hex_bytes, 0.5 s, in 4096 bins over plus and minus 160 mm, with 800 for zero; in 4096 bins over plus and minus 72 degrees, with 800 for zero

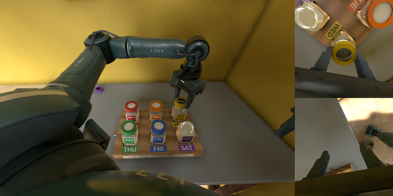R 368 277 129, 0 100 -1, -22 0 -97, 70. L 143 309 333, 1 100 2, -51 -1 86, 51. Base. Head 40 41. Camera 444, 0 66 75, 100 0 0

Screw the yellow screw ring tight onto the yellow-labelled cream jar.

8008008008008008005D080C80782E7EE8013269F9800800800800800
